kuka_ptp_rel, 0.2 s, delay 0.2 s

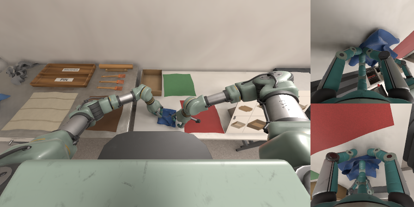R joints 79 36 -126 115 70 -60 -17, 381 -160 823, 7 12 -99, -61 79 5, 29, tips 0 -23 146, 20 11 147, -20 11 147. L joints 51 17 -77 81 -127 79 -10, 434 -36 818, -17 -43 -89, 75 -64 17, 4, tips 0 10 147, 8 -5 147, -9 -5 147. Torso joints 474. Base. Head 0 57. Camera 94 -2 1496, 54 0 -84, 0 -100 0

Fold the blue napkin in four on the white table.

R: PTP_REL {A1 1.31, A2 4.40, A3 0.85, A4 1.86, A5 0.93, A6 4.84, A7 -5.58}
R: GRIP(29.8)
L: GRIP(20.9)
